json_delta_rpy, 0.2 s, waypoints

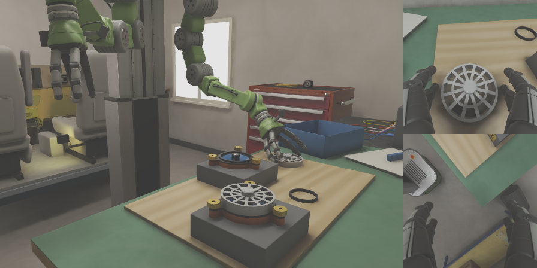R 357 -503 284, 15 2 -99, 78 -61 11, 126, tips 18 -74 147, 18 74 147, -18 74 147, -18 -74 147. L 560 137 43, 76 -13 -64, -17 -99 0, 122, tips 18 69 147, 18 -69 147, -18 -69 147, -18 69 147. Base. Camera 1002 -805 351, -65 72 -23, 74 67 1

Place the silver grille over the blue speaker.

{"right": {"position": {"x": 0.2, "y": 0.0, "z": 0.0}, "ring": {"ring_x": 0.0, "ring_y": 0.1, "ring_z": 0.0}}, "left": {"position": {"x": 0.4, "y": 0.6, "z": -1.7}, "grip": 0.88, "thumb": {"thumb_x": 0.0, "thumb_y": -8.0, "thumb_z": 0.0}, "index": {"index_x": 0.0, "index_y": 8.0, "index_z": 0.0}, "middle": {"middle_x": 0.0, "middle_y": 8.0, "middle_z": 0.0}, "ring": {"ring_x": 0.0, "ring_y": -8.0, "ring_z": 0.0}}, "base": {"forward": 0.1, "left": -0.1, "turn_left": 0.0}}
